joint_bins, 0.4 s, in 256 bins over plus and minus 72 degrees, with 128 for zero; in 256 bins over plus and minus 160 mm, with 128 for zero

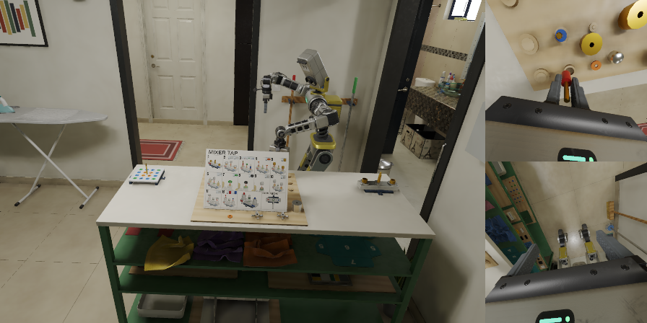R joints 108 13 -87 90 108 -96 79, 404 9 263, 0 0 -100, 0 -100 0, 110. L joints 32 101 -50 94 98 -72 62, 311 560 86, 0 1 -100, 92 -39 0, 19. Torso joints 446. Base. Camera 419 2247 927, 6 -90 -44, -100 -8 3

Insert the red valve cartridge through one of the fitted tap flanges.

128 128 128 128 128 128 128 255 134 153 111 128 148 135 125 25 128 128 128 128
